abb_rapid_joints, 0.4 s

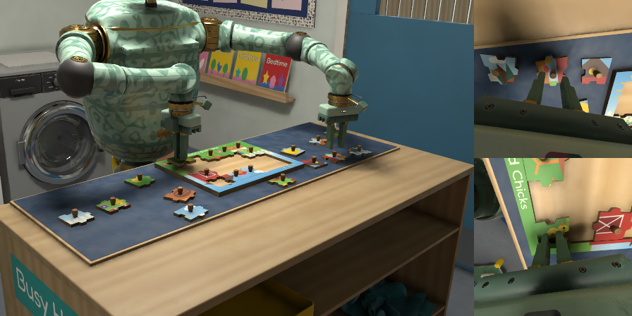R joints 96 35 -98 126 -131 101 -37, 380 -114 51, 0 0 -100, 99 12 0, 12. L joints 97 37 -94 68 -121 99 -19, 613 286 58, 0 0 -100, -33 -94 0, 28. Torso joints 265. Base. Camera 1515 -1016 560, -67 66 -34, 70 72 3
T_ROB_R: MoveAbsJ [95.9,35.4,-98.2,125.5,-130.5,100.5,-37.0], vmax, fine, tool0;
T_ROB_R: g_MoveTo 11.6;
T_ROB_L: MoveAbsJ [96.6,37.3,-94.2,67.9,-120.8,98.9,-18.9], vmax, fine, tool0;
T_ROB_L: g_MoveTo 28.4;
Set_torso [265.0];
Set_base [0.0,0.0,0.0];

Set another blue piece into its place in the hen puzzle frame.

T_ROB_R: MoveAbsJ [95.6,35.5,-98.5,125.4,-130.7,100.2,-37.2], vmax, fine, tool0;
T_ROB_R: g_MoveTo 0.4;
T_ROB_L: MoveAbsJ [96.2,37.2,-94.1,67.9,-120.9,98.5,-18.5], vmax, fine, tool0;
